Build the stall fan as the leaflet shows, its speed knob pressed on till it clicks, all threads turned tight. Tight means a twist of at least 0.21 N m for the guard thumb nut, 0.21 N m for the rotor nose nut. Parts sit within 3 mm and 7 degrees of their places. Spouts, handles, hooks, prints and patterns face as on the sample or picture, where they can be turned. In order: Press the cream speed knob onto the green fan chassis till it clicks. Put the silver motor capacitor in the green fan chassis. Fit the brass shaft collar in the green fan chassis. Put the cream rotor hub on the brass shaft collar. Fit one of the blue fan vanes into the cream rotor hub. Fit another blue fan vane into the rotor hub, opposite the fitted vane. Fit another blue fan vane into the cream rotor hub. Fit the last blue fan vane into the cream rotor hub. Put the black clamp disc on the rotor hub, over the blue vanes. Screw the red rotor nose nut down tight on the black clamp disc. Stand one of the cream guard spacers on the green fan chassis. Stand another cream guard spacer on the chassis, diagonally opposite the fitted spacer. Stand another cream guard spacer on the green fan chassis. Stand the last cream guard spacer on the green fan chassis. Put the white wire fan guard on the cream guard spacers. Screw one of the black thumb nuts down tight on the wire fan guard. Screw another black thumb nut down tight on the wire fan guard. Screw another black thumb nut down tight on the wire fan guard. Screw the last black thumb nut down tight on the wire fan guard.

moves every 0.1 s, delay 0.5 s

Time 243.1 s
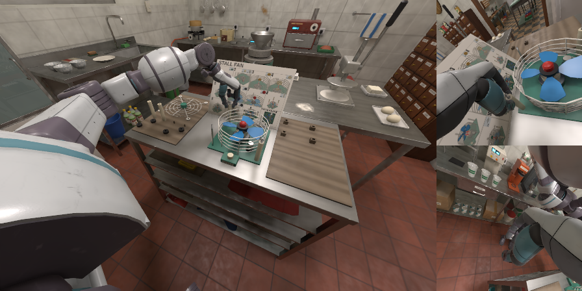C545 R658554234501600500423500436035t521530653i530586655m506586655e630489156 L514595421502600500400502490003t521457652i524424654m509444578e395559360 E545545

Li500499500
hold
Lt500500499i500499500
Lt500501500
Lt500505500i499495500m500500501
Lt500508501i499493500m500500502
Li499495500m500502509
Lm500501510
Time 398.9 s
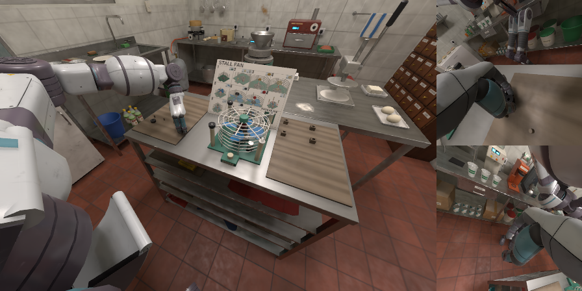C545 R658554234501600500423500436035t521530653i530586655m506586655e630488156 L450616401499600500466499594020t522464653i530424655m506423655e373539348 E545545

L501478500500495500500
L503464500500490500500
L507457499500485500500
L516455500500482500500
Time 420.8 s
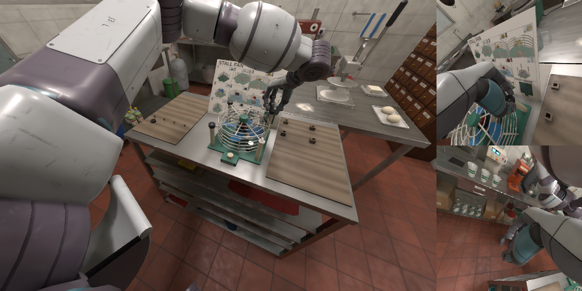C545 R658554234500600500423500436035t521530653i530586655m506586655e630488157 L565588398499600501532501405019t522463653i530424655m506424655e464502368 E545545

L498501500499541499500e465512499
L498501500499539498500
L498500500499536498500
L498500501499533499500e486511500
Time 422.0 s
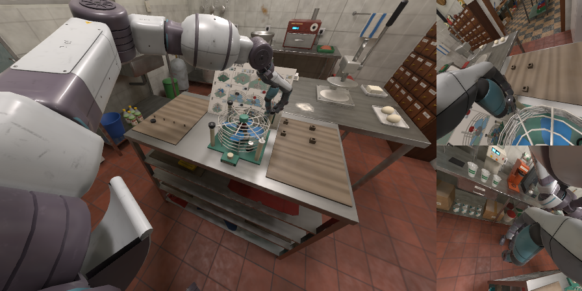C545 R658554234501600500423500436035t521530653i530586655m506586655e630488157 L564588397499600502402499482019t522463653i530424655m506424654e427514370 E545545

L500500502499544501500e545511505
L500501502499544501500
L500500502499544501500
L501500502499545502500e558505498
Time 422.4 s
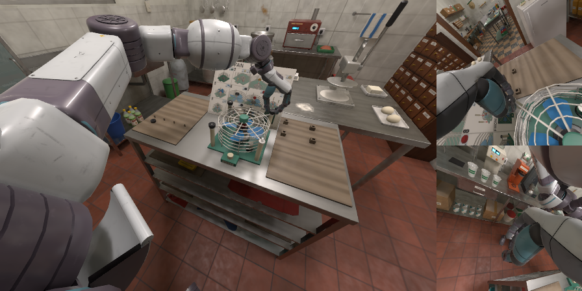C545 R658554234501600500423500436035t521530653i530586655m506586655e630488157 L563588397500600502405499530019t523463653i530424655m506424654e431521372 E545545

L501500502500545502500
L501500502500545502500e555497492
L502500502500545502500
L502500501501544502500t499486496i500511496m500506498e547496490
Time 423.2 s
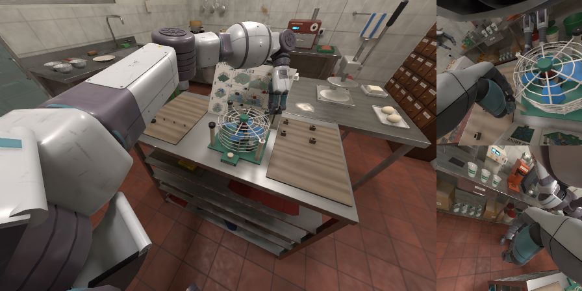C545 R658554234501600500423500436035t521530653i530586655m506586655e630488157 L562588398501600499503500600019t522463653i530424655m506423655e468528373 E545545

L501500500500522502500t499501500m500499500e514484492
L501500500500511501500t499501500i500499500m500498500
L500501500500497501500t499505500i500495499m500493500
L499500501501484500500t499506500i500493499e496502502
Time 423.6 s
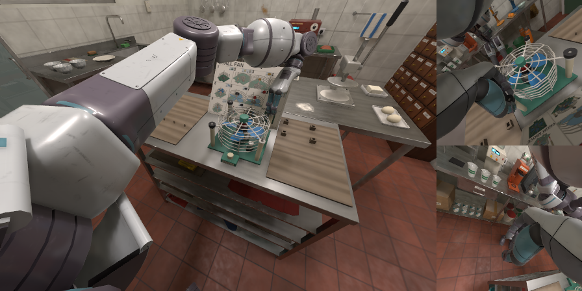C545 R658554234501600500423500436035t521530653i530586655m506586655e630488157 L563588398501600499561500579022t523464653i530422655m506422655e484523368 E545545

L499500501500472500500t499504500i500494499
L499499500500462500500t499500500i500498500e483504506
L499500500500457500500t500499500i500501500
L499500500500455499500e465501510
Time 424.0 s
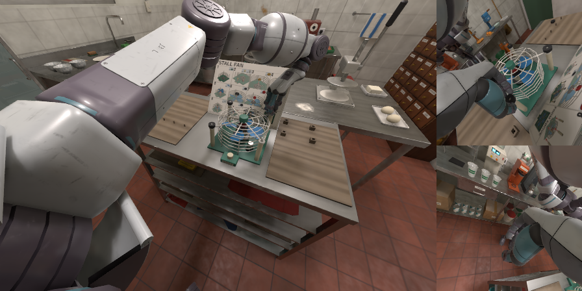C545 R658554234501600500423500436035t521530653i530586655m506586655e630488157 L563588398499600499579501561026t522466653i530419655m506420655e489515365 E545545

L499501499499455499500
L499500499499455499500
L500500499499455498500
L500499499499455498500e442507508
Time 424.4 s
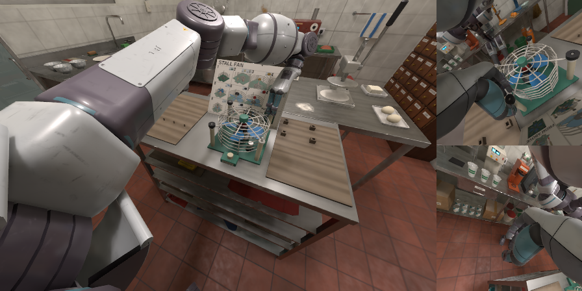C545 R658554234501600500423500436035t521530653i530586655m506586655e630488156 L563588398499600500545500589036t521470653i530414654m506415655e486517367 E545545

L499499499499455498500
L499499500499455498500
L500499499500455498500
L500499499500455498500
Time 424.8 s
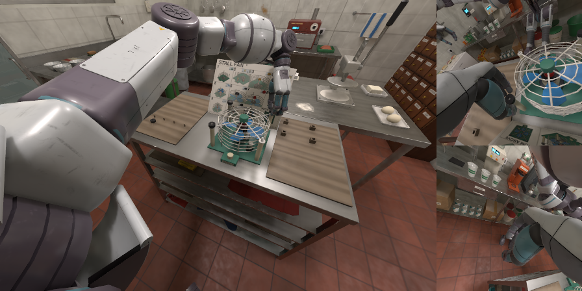C545 R658554234501600500423500436035t521530653i530586655m506586655e630488156 L563589397498600501482499598035t521470653i530415654m506414655e470517371 E545545

L500499499500457498500e461482493
L500499499500461498500
L501499499500465499500
L501500499500469499500e490471491
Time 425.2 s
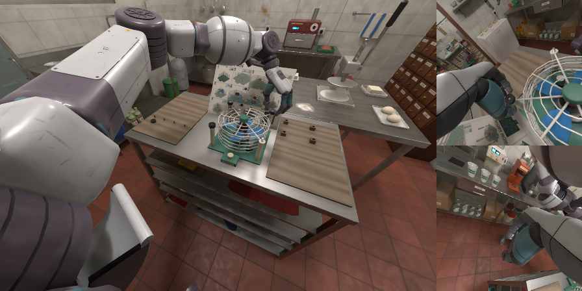C545 R658554234501600500423500436035t521530653i530586655m506586655e630488156 L563589397498600500426498567035t521470653i530415654m506414655e448518373 E545545

L500500500501472499500
L500499500501473499500e499474492
L500500499500473500500e500485495
L500501499500473500500e501497499
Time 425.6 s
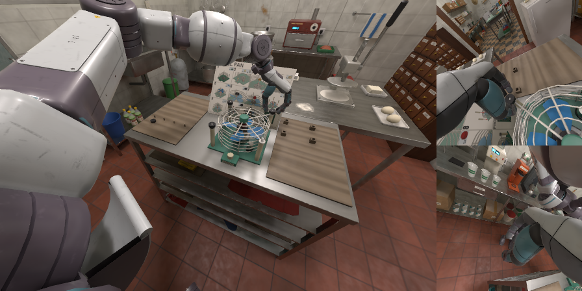C545 R658554234501600500423500436035t521530653i530586655m506586655e630488157 L563588397498600500401498513035t521470653i530415654m506414655e433511371 E545545

L501501500501474500500e501506502
L501500500501472500500e502511504
L501500500501467500500e507519507
L502500500501463501500e513524509
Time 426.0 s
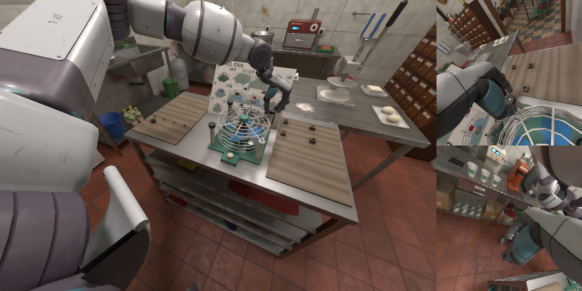C545 R658554234501600500423500436035t521530653i530586655m506586655e630488157 L563588397499600500404499472035t521470653i530415654m506414655e431500367 E545545

L502501501501460501500e522527510
L501501501501457501500
L501501501501455501500
L502499499501455501500e548490499
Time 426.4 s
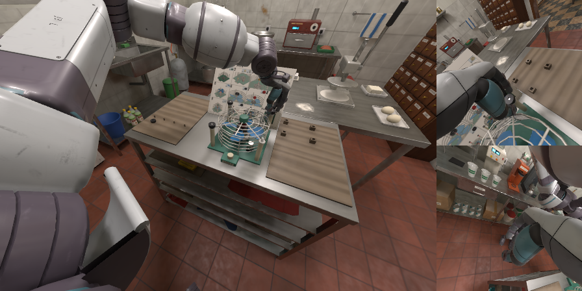C545 R658554234501600500423500436035t521530653i530586655m506586655e630488157 L564588397499600500424500435035t521470653i530415654m506414655e431501368 E545545

L501500499500455501500
L500499500500456501500e549497497
L500501500500456502500e550494494
L500500501500455502500e549494492
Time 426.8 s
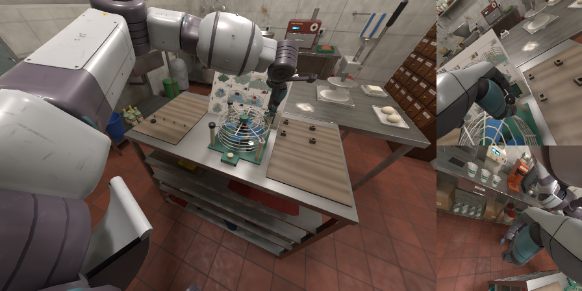C545 R658554234501600500423500436035t521530653i530586655m506586655e630488156 L564588398500600500474500403035t521470653i530415654m506414655e439510371 E545545

L500500500499455502500
L500501500499456502500t500499500i500501500m500502499e541506493
L500501500499462502500t500495500i500504500m500506499e535498491
L500500500500470501500i500504500e528491490
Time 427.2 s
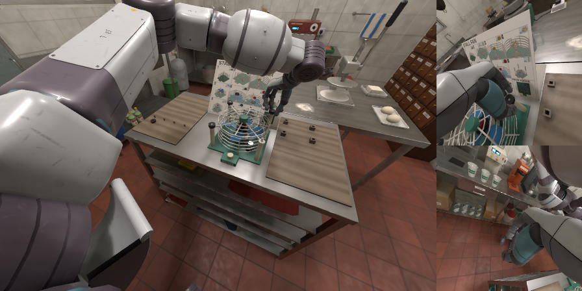C545 R658554234501600500423500436035t521530653i530586655m506586655e630488157 L564588398502600501538500407035t521470653i530415654m506414655e458508371 E545545

L500499499500482501500t500495500i500504500m500504500
Lt500496500i500504500m500504500
Lt500496500i500504500m500504500
Lt500501500i500499500m500501500
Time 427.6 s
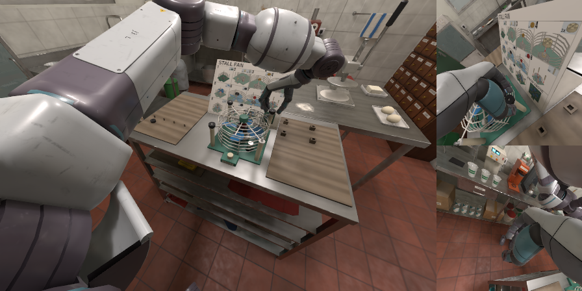C545 R658554234501600500423500436035t521530653i530586655m506586655e630488157 L564588398500600501586500449033t521469653i530415654m506416654e475508368 E545545

L500500500500502500500t500494498i500503499
L500500500500510500500t501487497i500508498m500502499
L500500500500521500500t501487497m500503499e487490501
L500500500500532500500t501489497
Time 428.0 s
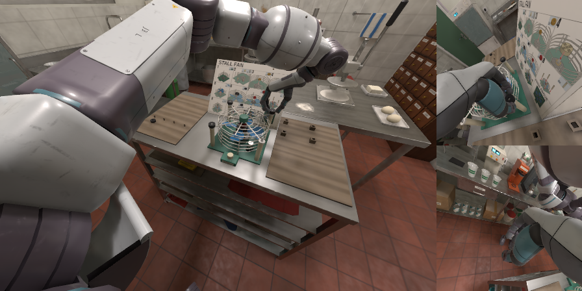C545 R658554234501600500423500436035t521530653i530586655m506586655e630488157 L564588398499600501595501469023t522464653i530419655m506421654e483506365 E545545

L499499499500540500500t500488497i499508498m500505498e470488504
L499500499500543500500t501486496i499509497m500506498
L499500499500544499500t500484496i499510497
L499500499499545499500t500483495i500510497e451508509
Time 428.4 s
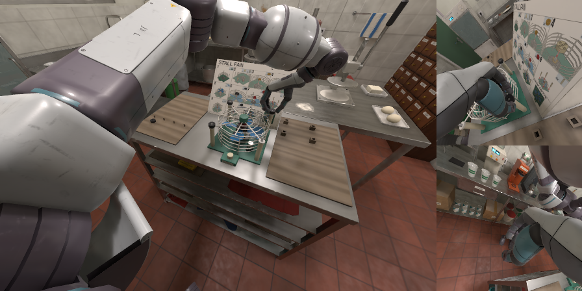C545 R658554234501600500423500436035t521530653i530586655m506586655e630488156 L564588398499600500591501459020t522462653i530421654m506422654e481506365 E545545

L498500499499545499500
L498500500500545499500t500484495m501505498
L498500500500544499500e450508503
L498500500500544499500
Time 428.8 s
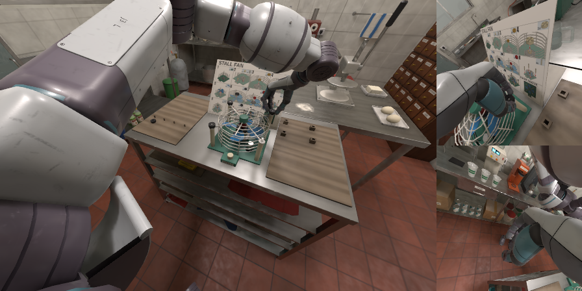C545 R658554234500600500423500436035t521530653i530586655m506586655e630488157 L565588398499600501554501416019t523462653i530422654m505423654e471502367 E545545

L498500500499544499500e454512500
L498500501499543499500
L498500501499540498500e469513499
L498500501499537498500
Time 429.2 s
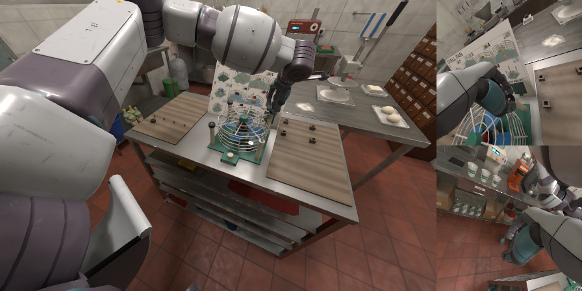C545 R658554234501600500423500436035t521530653i530586655m506586655e630488156 L564588397499600501491501400019t523461653i530422654m505423654e451505370 E545545

L498500502499534499500
L499500502499532499500t498485496e489510500
L499500502499531499500e496509501
L499500502499530499500e501509502
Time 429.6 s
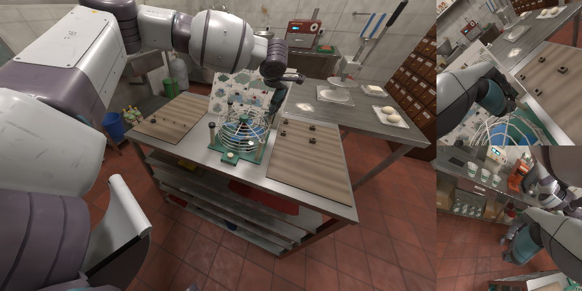C545 R658554234501600500423500436035t521530653i530586655m506586655e630488157 L564588397498600502434500425019t523461653i530422654m506423654e434509370 E545545

L499500502499530500500
L499500502499531500500
L499500502499533500500e514516505
L500500502499535500500
